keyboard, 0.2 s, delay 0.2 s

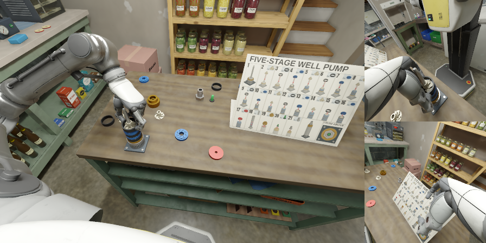R 468 160 315, -28 96 -7, -24 0 97, 38, tips 13 14 127, 17 88 129, 7 47 80, -11 43 71. L -172 402 324, -14 96 -23, -87 -1 48, 30, tips 14 -18 123, 17 -80 124, 7 -49 68, -11 -47 60. Base. Camera 512, 0 76 65, 100 0 0

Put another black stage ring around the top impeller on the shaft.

L> f2 x15
